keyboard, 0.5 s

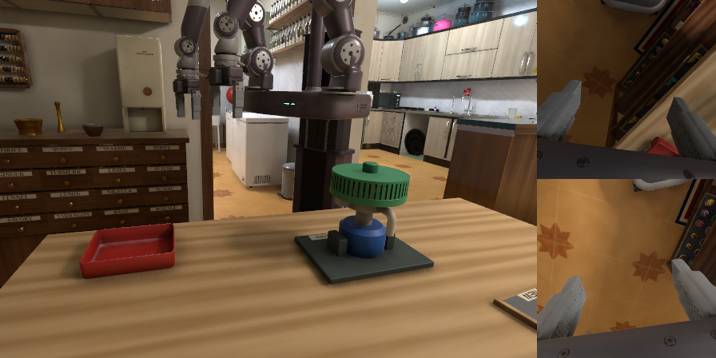R -285 79 1087, 0 100 0, 70 0 -72, 94. L -120 53 874, 0 100 0, 70 0 -72, 94. Base. Camera 305, 1 27 96, 100 -3 0

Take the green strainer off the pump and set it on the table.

L> d69 f3 s74 q2 x50
